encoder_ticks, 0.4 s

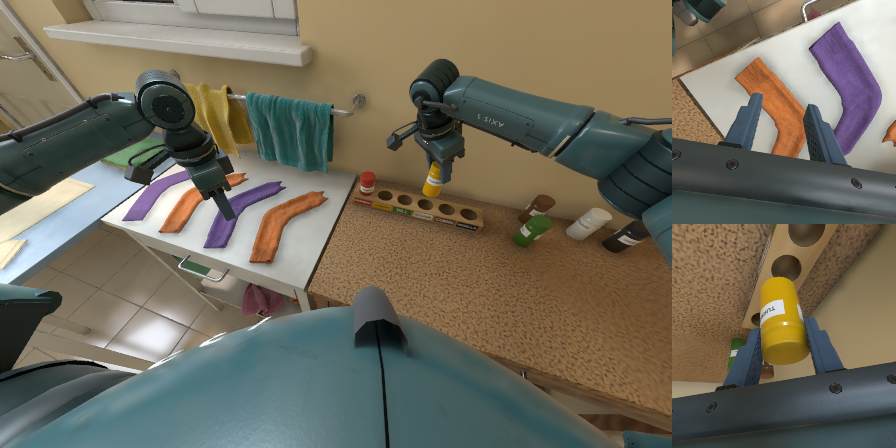R joints 89 21 -87 74 -113 104 -65, 579 -173 940, 16 -38 -91, 91 42 -1, 41. L joints 71 64 -63 117 87 -102 5, 400 287 934, 0 0 -100, 71 70 0, 43. Torso joints 344. Base. Camera 106 11 1268, 64 9 -76, 14 -99 0
3064,2284,1058,2885,760,3231,1304,41,2855,2779,1332,3375,3037,886,2104,43,344,0,0,2048

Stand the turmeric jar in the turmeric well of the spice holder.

3069,2108,1050,2676,754,3209,1284,37,2855,2779,1332,3375,3037,887,2103,43,345,0,0,2048
